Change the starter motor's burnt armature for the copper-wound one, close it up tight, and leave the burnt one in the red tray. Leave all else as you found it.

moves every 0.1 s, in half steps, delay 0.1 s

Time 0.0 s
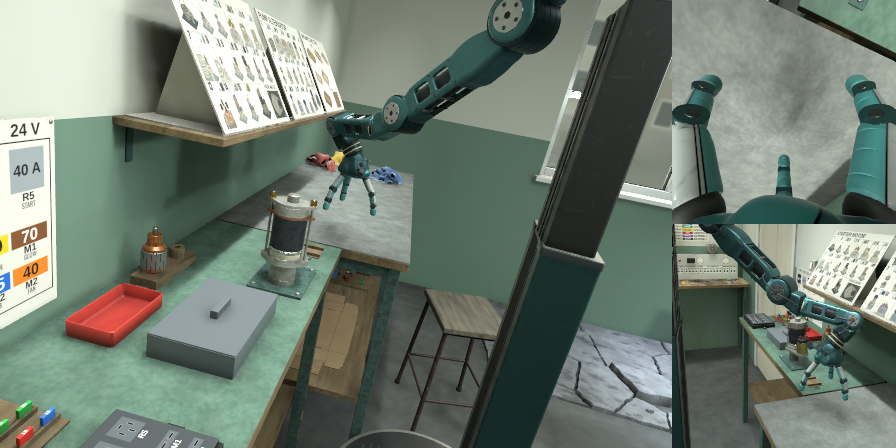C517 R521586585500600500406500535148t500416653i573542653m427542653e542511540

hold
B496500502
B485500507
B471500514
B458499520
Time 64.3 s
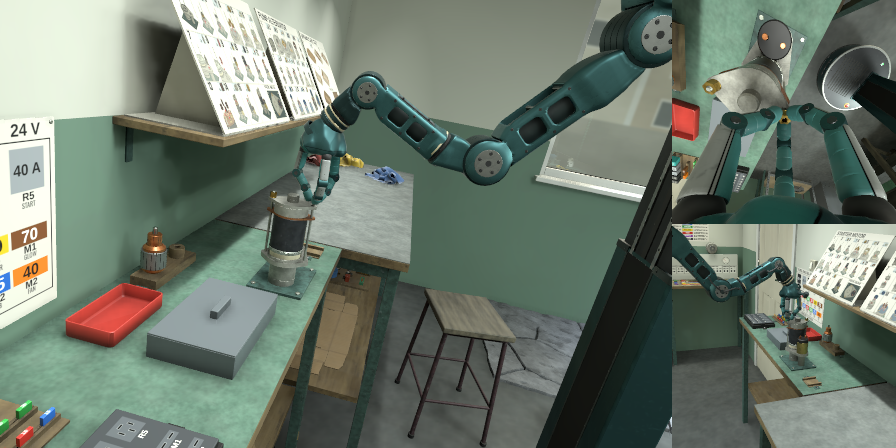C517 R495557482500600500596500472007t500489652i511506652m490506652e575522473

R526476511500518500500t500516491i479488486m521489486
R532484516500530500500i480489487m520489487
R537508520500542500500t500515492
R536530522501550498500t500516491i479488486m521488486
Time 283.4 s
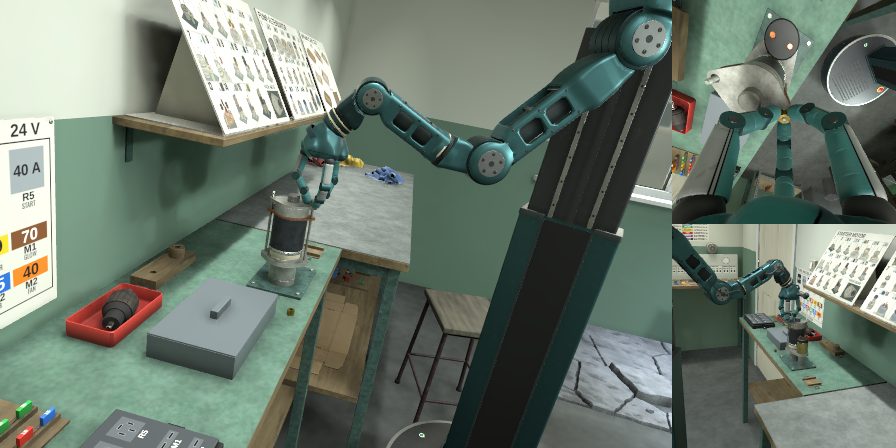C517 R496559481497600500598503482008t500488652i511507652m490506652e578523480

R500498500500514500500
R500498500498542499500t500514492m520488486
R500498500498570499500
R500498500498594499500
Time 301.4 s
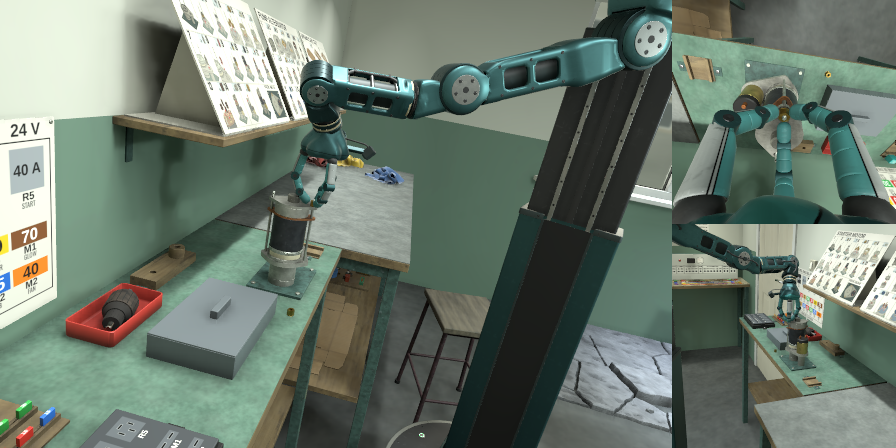C517 R495559481496600500448498415018t500482652i515509651m485508652e553491473

Rm496502501
R500500500500498500500m496502501
R498500499500492500500m496502501
R498496499503482499500m496502501
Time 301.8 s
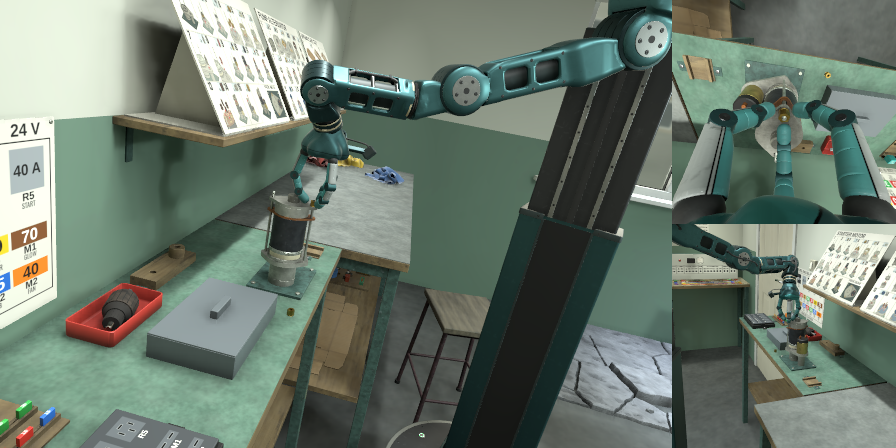C517 R496558481496600500450498414024t500479652i518510652m483510652e554492473

R500492500503470499500
R500488500502462501500m496502501
R503486499500456500500m500500501
R503484499501454498500m501499500
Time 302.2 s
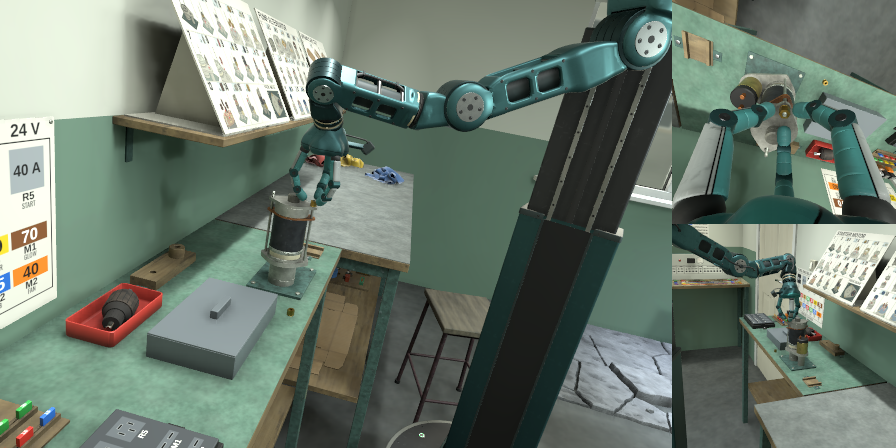C517 R495556481496600500474499403027t500479652i518510652m480512653e559501473

R500484500503456499500
R500486500502462501500
R500490500502470501500
R500494500502480501500
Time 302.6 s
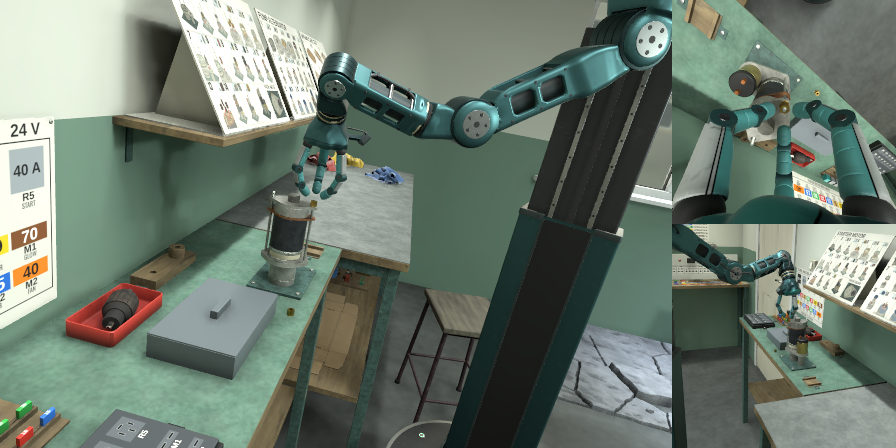C517 R496553481497600500500500400026t500479652i518510652m481511653e562505472

R500496500
hold
hold
hold
B504500501
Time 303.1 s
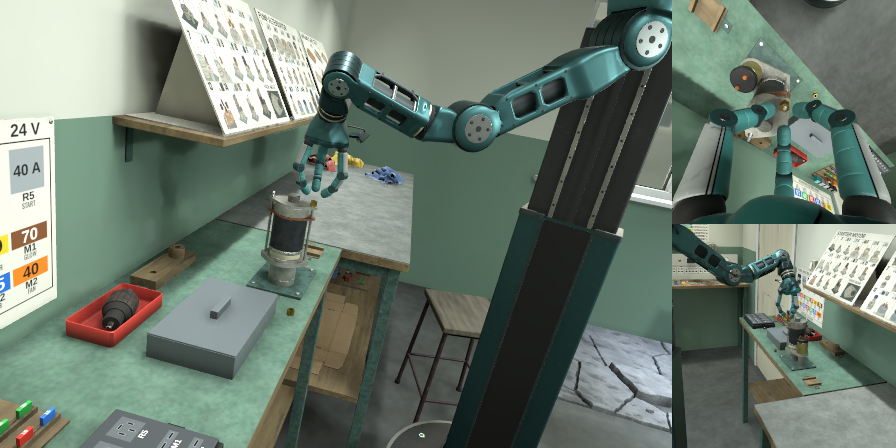C517 R496553482496600501506501400026t500479652i518510652m481511653e563507472

B512500502
B524500504
B535500506
B545500508
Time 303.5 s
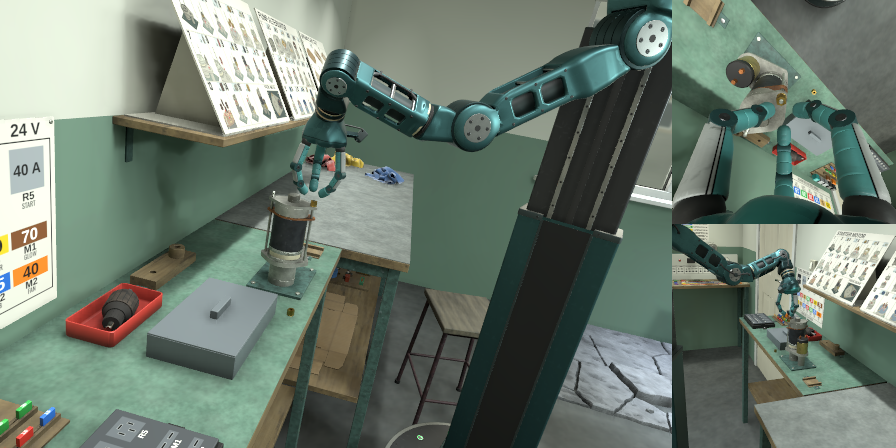C517 R494552478496600500506500400026t500479652i518510652m481511653e560507468

B553500509
B560501510
B565501511
B567501511
